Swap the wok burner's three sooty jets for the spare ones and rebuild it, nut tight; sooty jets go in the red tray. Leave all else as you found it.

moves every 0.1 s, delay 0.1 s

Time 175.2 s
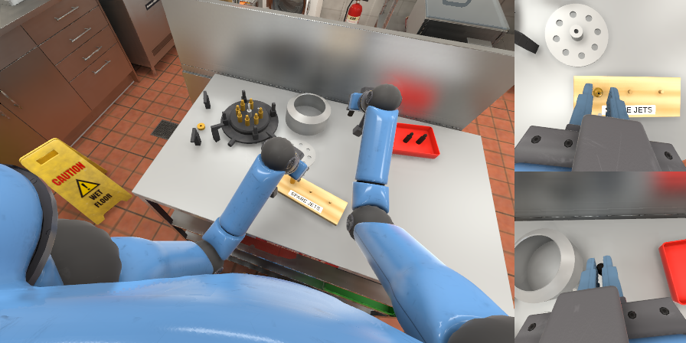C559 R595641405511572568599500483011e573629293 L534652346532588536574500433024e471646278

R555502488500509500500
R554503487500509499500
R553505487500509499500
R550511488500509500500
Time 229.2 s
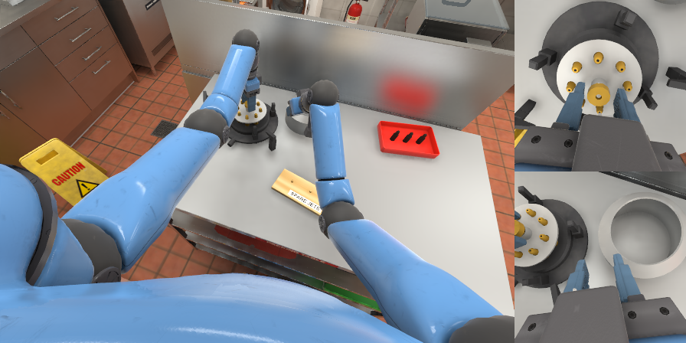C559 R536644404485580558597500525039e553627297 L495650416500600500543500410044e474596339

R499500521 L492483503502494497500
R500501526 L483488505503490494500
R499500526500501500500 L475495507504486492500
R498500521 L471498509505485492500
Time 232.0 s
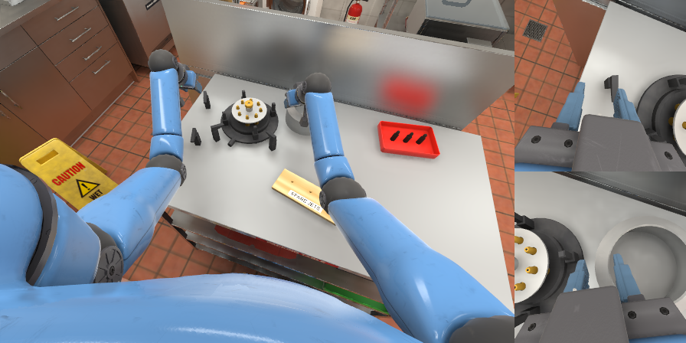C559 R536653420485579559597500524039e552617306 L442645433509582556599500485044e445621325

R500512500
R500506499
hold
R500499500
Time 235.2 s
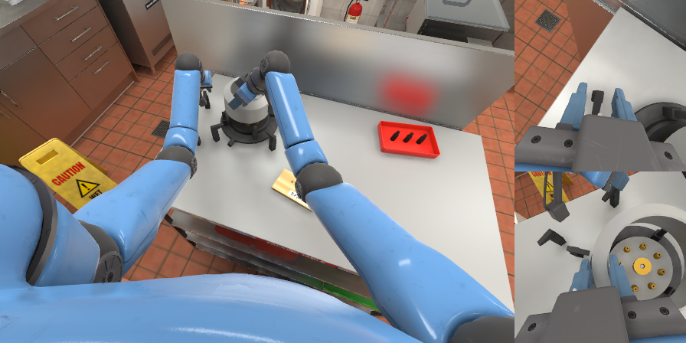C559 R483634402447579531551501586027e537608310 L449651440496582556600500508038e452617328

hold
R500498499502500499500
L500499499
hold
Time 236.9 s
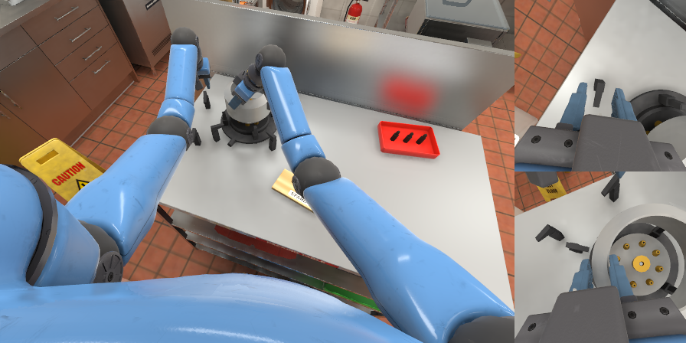C559 R484636402453584528551500586027e535605311 L449647439497591540600500508038e452608335

R501515500 L499509503516500501500
R501516500 L500505501509500501500
R501516499
R501516499 L501499499501500500500
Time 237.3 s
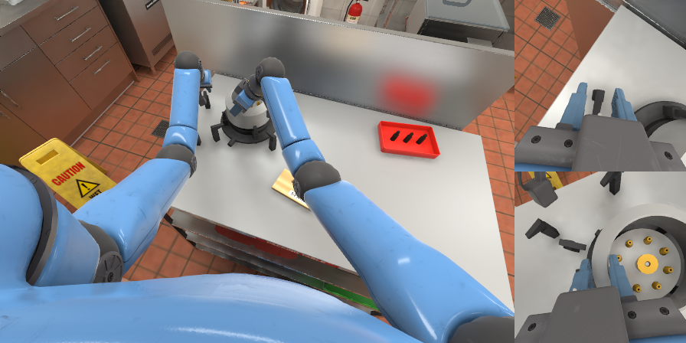C559 R484644402452583528551500586027e536607310 L449650441496583556600500508038e453616329

R500516499
R500513499
R500509500
R501503500
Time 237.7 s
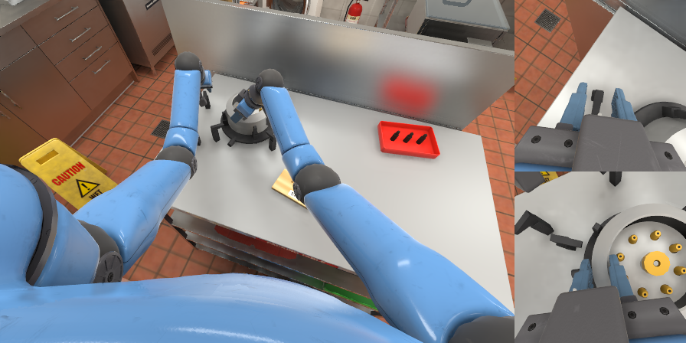C559 R484651402452583528551500586027e536608310 L449651440496582556600500508038e453617328

hold
hold
hold
L499509500
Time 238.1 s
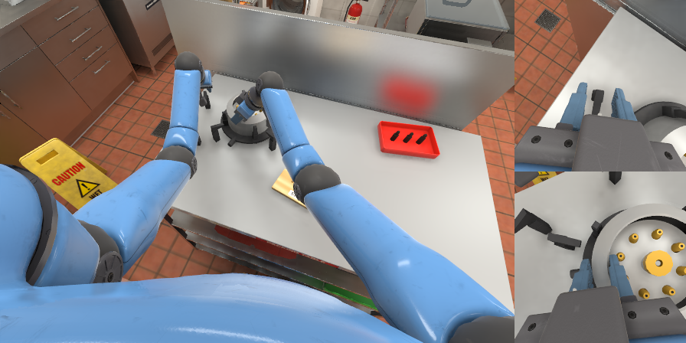C559 R484652402452583528551500586027e536608310 L449651440496583556600500508038e453617329

L499518500
L500522500500501500500
L500521500
L500518499
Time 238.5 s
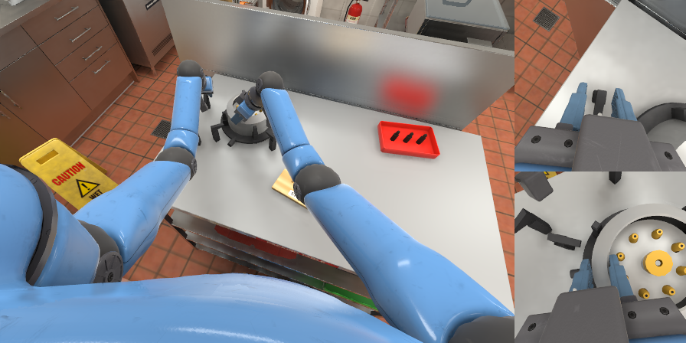C559 R484652402452583528551500586027e536608310 L449660441496583556600500507038e452618328

L500512499
L501506499
hold
hold
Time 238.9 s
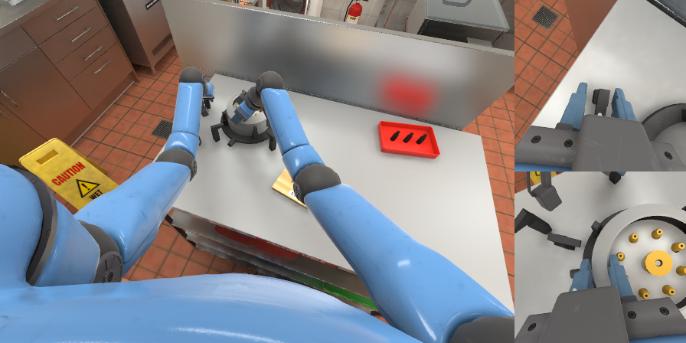C559 R484652402452583528551500586027e536608310 L449663441496583556600500507038e452618328

hold
R500501500500500500511 L500499499500500500472
hold
L500500500
hold
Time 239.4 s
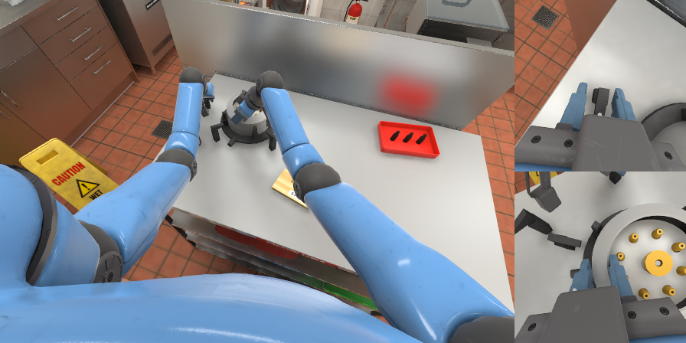C559 R484652403452583527551501586038e536608310 L449663441496583556600500507038e452618328

hold
hold
R500499499
hold
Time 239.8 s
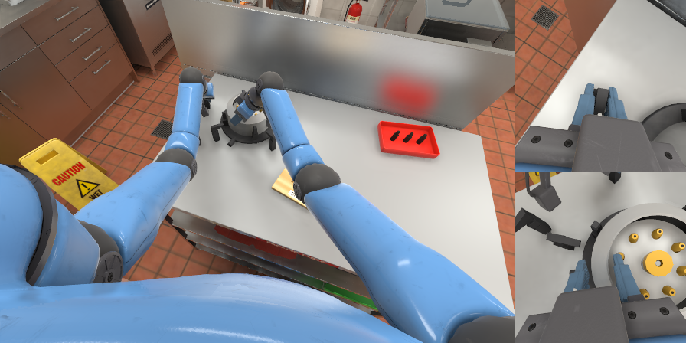C559 R484652402452583528551500586038e536608310 L449663441496583556600500507020e452618328

R500493500 L502494500500499500500
R500483500 L506486500500498500500
R503477499500502499500 L515478500500498500500
R507477496499505498500 L527475500500497500500
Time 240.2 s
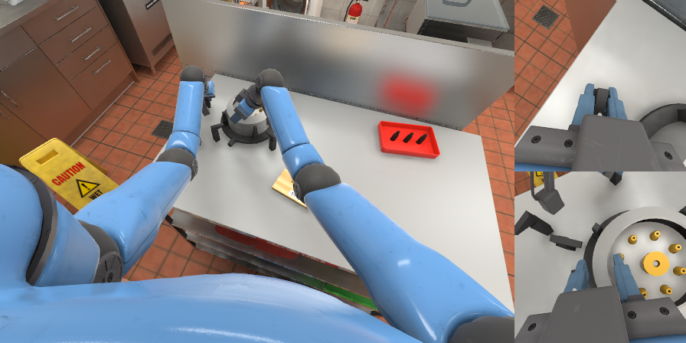C559 R484648402453584528551500586038e536608310 L451660441495583556600500509020e454618328

R515483490497508496500 L537474500500495501500
R527494485496511495500 L540474501500495501500
R536504481495514494500 L541475501500495500500
R540511479494515493500 L542475501500495500500
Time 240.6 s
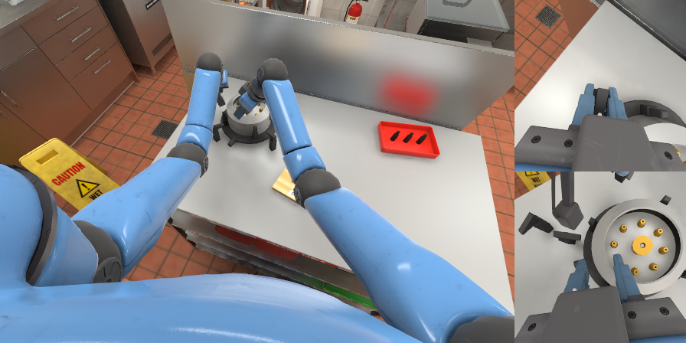C559 R493642398462588530563500578038e538615306 L467649441491583556599501515020e464613331

R540514477493515493500 L540477500500495500500
R540514477492516494500 L538479500500495500500
R537513479493515494500 L531486500501496500500
R529510483494512495500 L521497500
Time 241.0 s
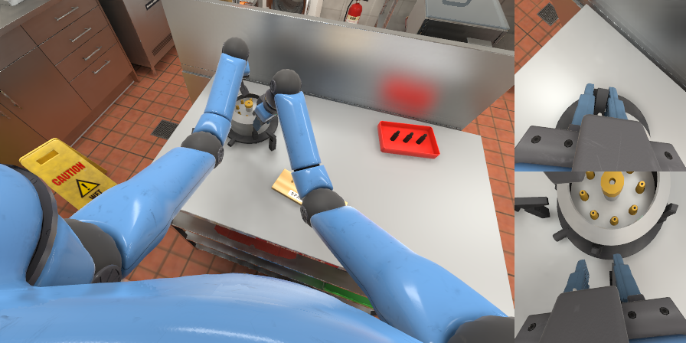C559 R510648388478593528579500561038e543623299 L484640442486583555597501523020e473606334

R519507488496507497500 L511503500500499499500
R508503495498503499500
L499500500
hold
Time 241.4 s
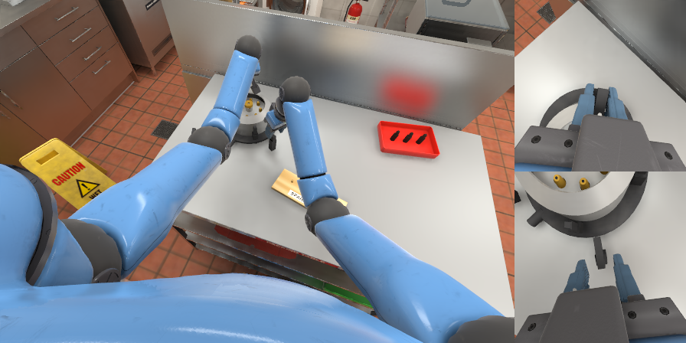C559 R517651384484595525585500553038e544625298 L489640442486583555597500525020e475605334

hold
R500508499 L501504499
R500517500500499499500 L501510499499500500500
R500522500 L501512499
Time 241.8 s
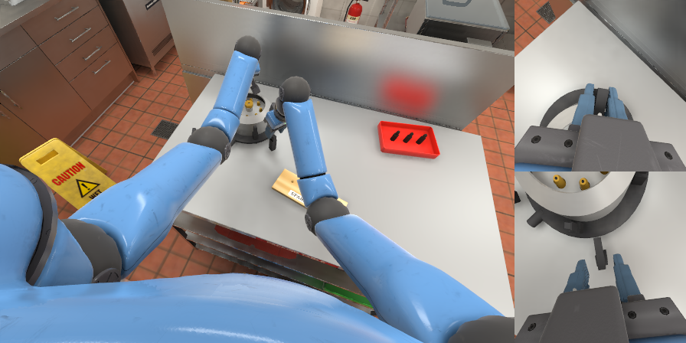C559 R517653384484596525585500553038e544626297 L489642442486583554597500525020e475605334

R499521500 L500511500
R499518499 L500512500
R500513499 L500512499
R501506499 L500510499
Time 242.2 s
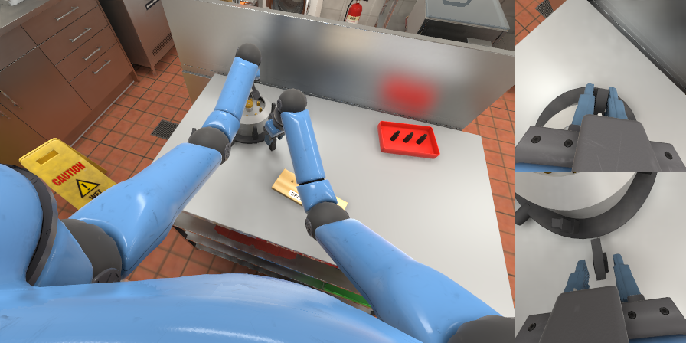C559 R517662384485596525584500554038e545628295 L489648442486583554597500525020e475606333

L500508499
hold
L500500500
L500500500
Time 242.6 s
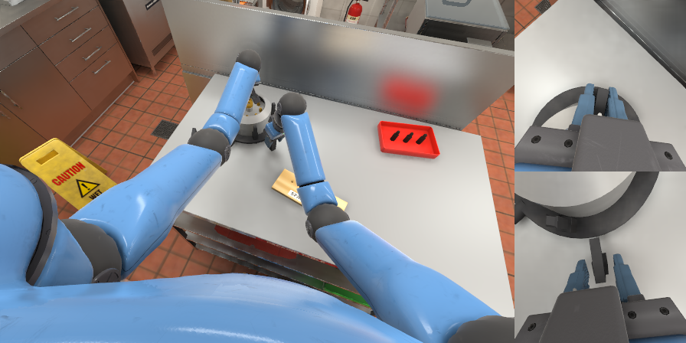C559 R517663384485596525584500554038e545628295 L489651442486583554597500525020e475606333

hold
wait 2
R499500500500500500472 L500500499500500500518
hold
R500499500
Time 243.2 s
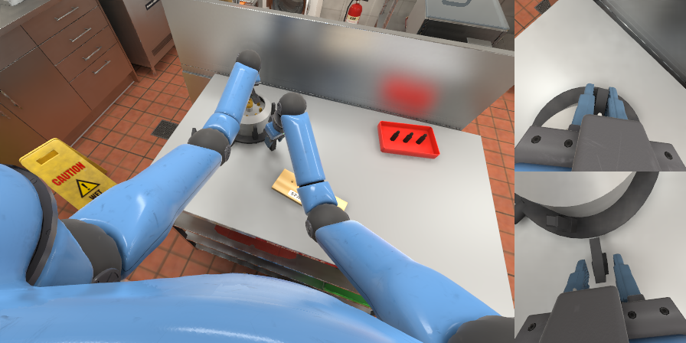C559 R517663384485596525584500554038e545628295 L489651442486583554597500525020e475606333

hold
hold
hold
L500494500
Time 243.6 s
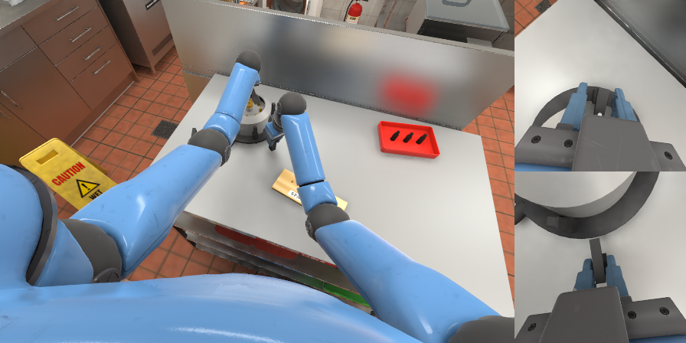C559 R517663384485596525584500554020e545628295 L489651442486583554597500525038e475606333

L500483500
L500473500500501500500
L499468499500502500500
R500494500500501500500 L495468494500503500500
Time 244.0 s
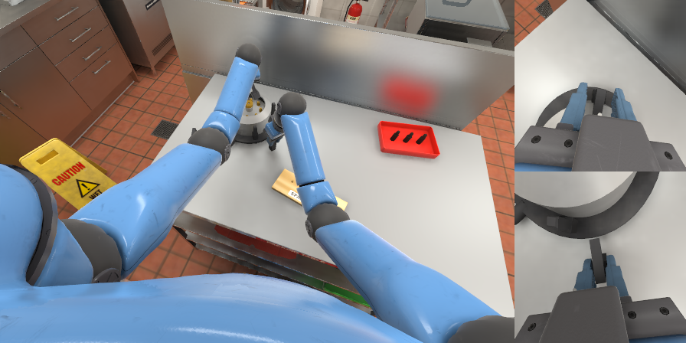C559 R517663384485596525584500554020e545628295 L489643442487583554597500524038e475605334

R500483500500504500500 L489471486500504501500
R498470501500507500500 L481481477500505501500
R495460502500509500500 L473493468500506500500
R488459505500510500500 L468505463500507500500
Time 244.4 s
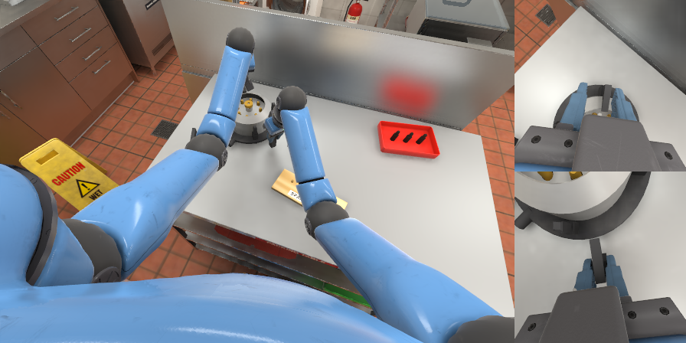C559 R517654385486596526588500547020e543625298 L482632434490583555599500517038e469615328

R480464509500511500500 L466513461500507500500
R475472513500511500500 L466517460500507500500
R471480515500510500500 L466519461500507500500
R474490513500508500500 L467520461500506500500
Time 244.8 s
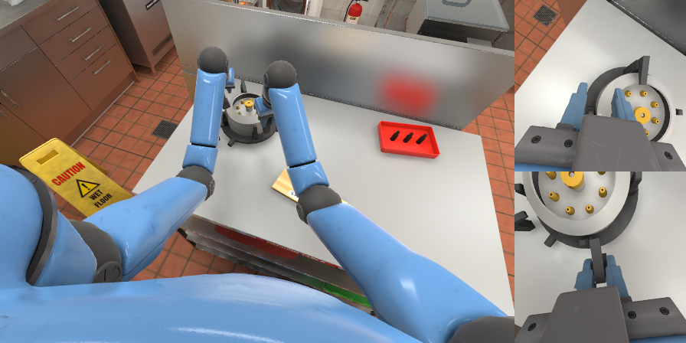C559 R508640390491596527595500532020e535614305 L468637417496582557600500506038e460631314

R482501508501505500500 L467520461500506500500
R491505504501503500500 L468519461500507500500
L469518461499507500500
L472516466499506501500
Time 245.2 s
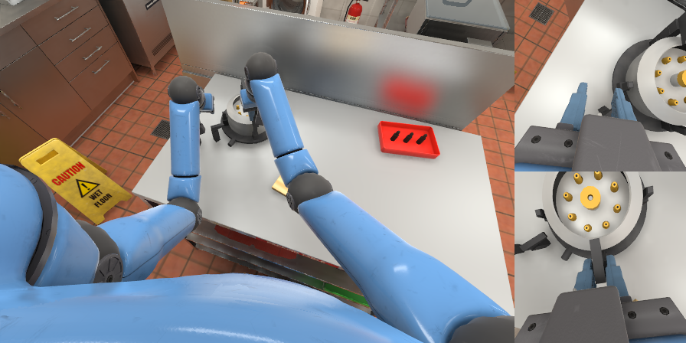C559 R501640393493596528597499525020e532611306 L454646400503582557600500496038e452641297

L479513475500504501500
L487508485500502500500
L495503494
hold
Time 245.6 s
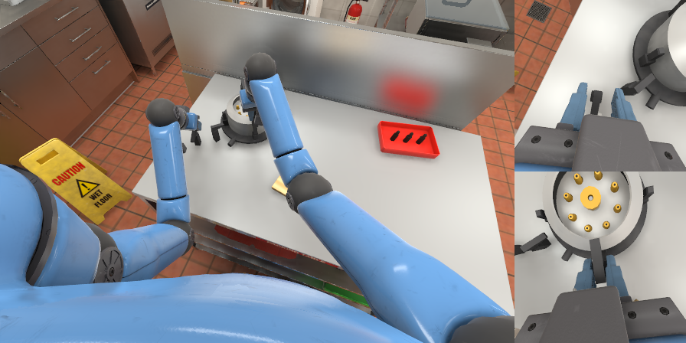C559 R501640393493596528597500525020e532611306 L446651391505582557600500490038e450644290

hold
hold
R500504500501500501500 L500509499
R500509500 L500518500
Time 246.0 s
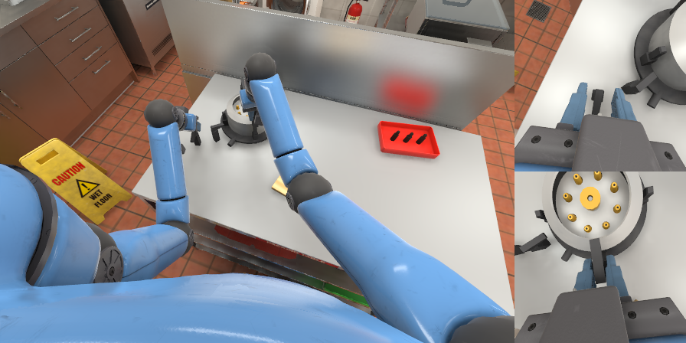C559 R501640393493596529597500525020e532612306 L446651390505582557600500490038e450645289

R501512499 L500522500500500499500
R500512500501500500500 L500522500
R500513500 L500518500
R500511499 L500512499
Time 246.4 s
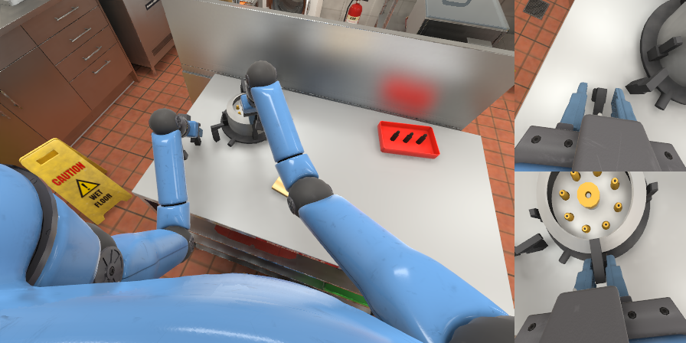C559 R501646393492595530597500525020e533614304 L446661390506583556600499490038e450646285

R500510499 L500507499
R500508499
hold
hold
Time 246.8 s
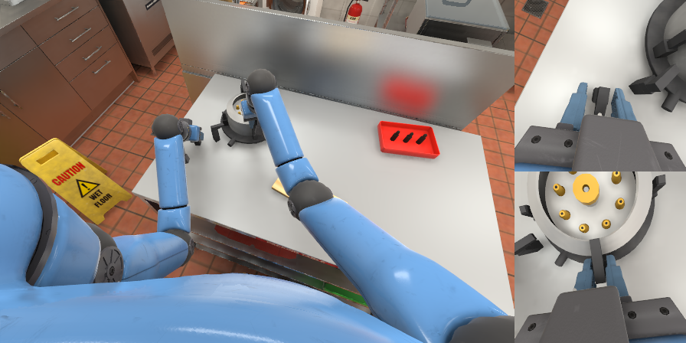C559 R501650393492595530597500525020e533616303 L446664391506582556600500490038e451646284

R500499499
hold
R500500499500500500518 L500499499500500500473
hold
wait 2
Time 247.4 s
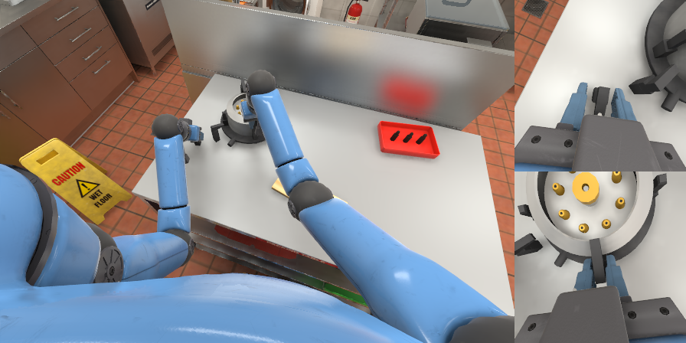C559 R501650393492595530597500525029e533615303 L446663390506583556600500490038e450646284

hold
hold
hold
hold
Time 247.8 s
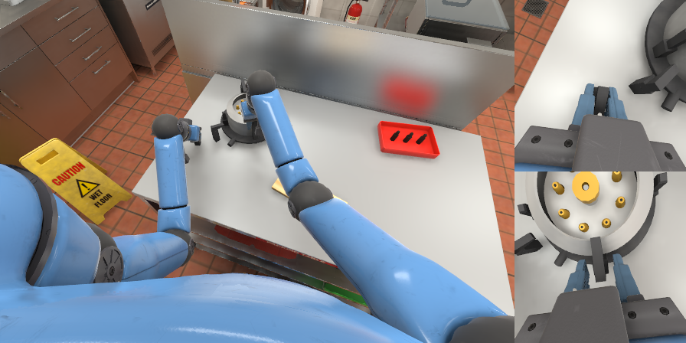C559 R501651393492595530597500525038e533616303 L446663390506583556600500490020e450646284

R500498500 L500497500500501500500
R500490500 L501485500500504500500
R500481500 L502471500500508500500
R501476498501501501500 L506460501500513500500
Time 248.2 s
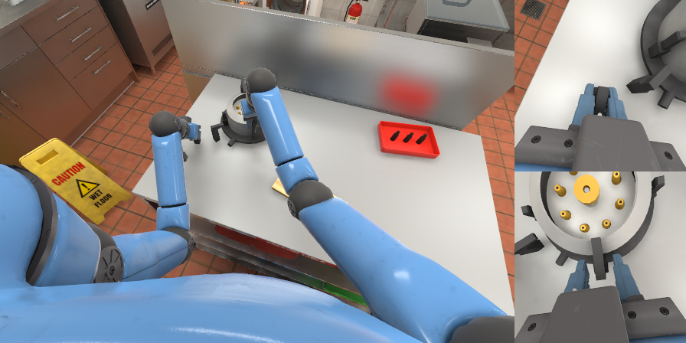C559 R501646393492595530597500525038e533614304 L446657390509583556599500484020e450645287

R504476495503501501500 L512454504500516500500
R509481488505501501500 L523459510500517500500
R514486479506501501500 L535467515500518500500
R520493471508502502500 L543475519501518500500
